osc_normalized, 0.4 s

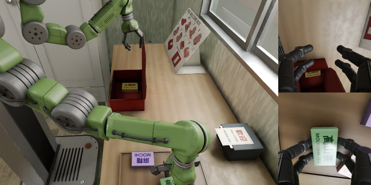R 591 -390 30, 0 0 -100, -17 98 0, 47, tips 18 -31 147, 18 32 146, -18 32 146, -18 -31 146. L 492 343 159, 22 -8 -97, 97 -3 22, 50, tips 19 33 147, 18 -33 147, -18 -33 147, -18 33 147. Base. Camera 454 -647 646, 5 76 -65, 100 -6 0

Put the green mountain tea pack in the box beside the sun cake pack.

[-0.001, -0.001, 0.269, 0.000, 0.000, 0.000, 0.50, 0.000, 0.000, 0.000, 0.000, 0.000, 0.000, 0.000, 0.000, 0.000, 0.000, 0.000, 0.000, 0.000, 0.000, 0.000, 0.000, 0.000, 0.000, 0.20, 0.000, 0.000, 0.000, 0.000, 0.000, 0.000, 0.000, 0.000, 0.000, 0.000, 0.000, 0.000, 0.000, 0.000, 0.000]
